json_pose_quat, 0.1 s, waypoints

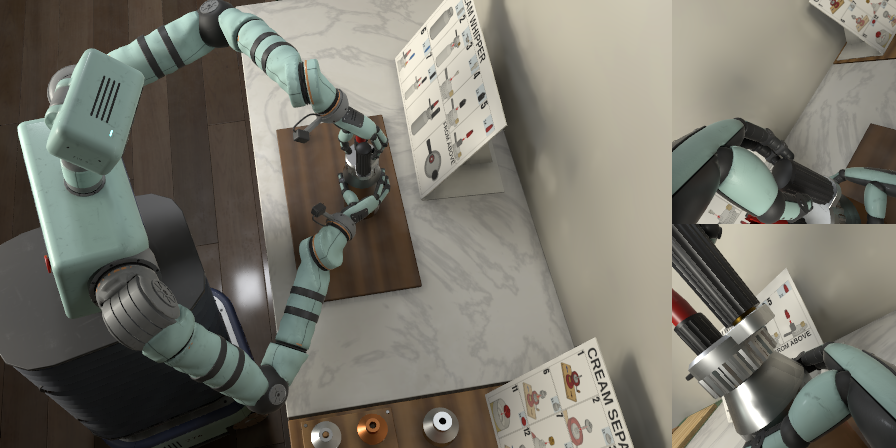R 577 -35 133, 31 95 -9, 95 -31 -1, 74, tips 13 -4 105, 18 84 106, 4 83 106. L 561 -68 278, 2 -1 -100, -86 51 -2, 36, tips 12 -15 104, 20 -64 105, 5 -63 105. Base. Camera 235 -810 1469, 16 45 -88, 92 -38 -3
{"right": {"position": [0.577, -0.035, 0.133], "rotation": [0.398, -0.599, -0.430, -0.546], "gripper": 0.074, "thumb": [0.013, -0.004, 0.105], "index": [0.018, 0.084, 0.106], "middle": [0.004, 0.083, 0.106]}, "left": {"position": [0.561, -0.068, 0.278], "rotation": [0.009, -0.495, 0.869, -0.008], "gripper": 0.036, "thumb": [0.012, -0.015, 0.104], "index": [0.020, -0.064, 0.105], "middle": [0.005, -0.063, 0.105]}, "base": [0.000, 0.000, 0.000]}

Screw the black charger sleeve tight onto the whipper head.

{"right": {"position": [0.577, -0.034, 0.133], "rotation": [0.397, -0.597, -0.435, -0.544], "gripper": 0.059, "thumb": [0.014, 0.037, 0.101], "index": [0.017, 0.059, 0.108], "middle": [0.004, 0.068, 0.105]}, "left": {"position": [0.562, -0.069, 0.279], "rotation": [0.015, -0.822, 0.570, -0.002], "gripper": 0.035, "index": [0.020, -0.063, 0.105], "middle": [0.005, -0.062, 0.105]}, "base": [0.000, -0.001, 0.000]}
